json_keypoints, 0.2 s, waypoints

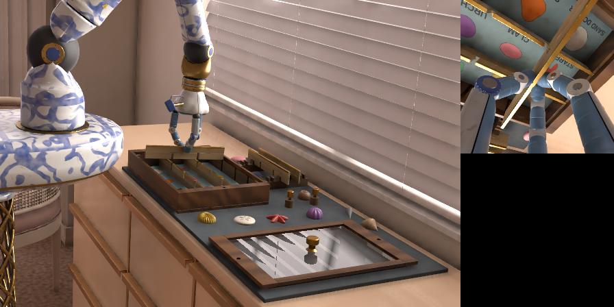R 419 71 92, -8 1 -100, 0 100 1, 0, tips 0 -11 146, 4 4 145, -5 4 144. Base. Camera -344 -1636 614, 45 85 -27, 89 -44 7
{"arm": {"points": [428.2, 69.7, 211.2, 418.8, 60.6, 91.5, 418.9, 80.6, 91.7], "thumb": [0.0, -10.8, 145.7], "index": [4.4, 3.9, 145.2], "middle": [-5.5, 4.0, 144.4]}, "base": [0.0, 0.0, 0.000]}

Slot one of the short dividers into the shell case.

{"arm": {"points": [427.5, 69.3, 207.8, 418.3, 43.9, 87.9, 418.4, 96.4, 88.3], "thumb": [0.0, 16.1, 127.5], "index": [-25.2, -15.0, 115.7], "middle": [23.7, -14.0, 116.8]}}
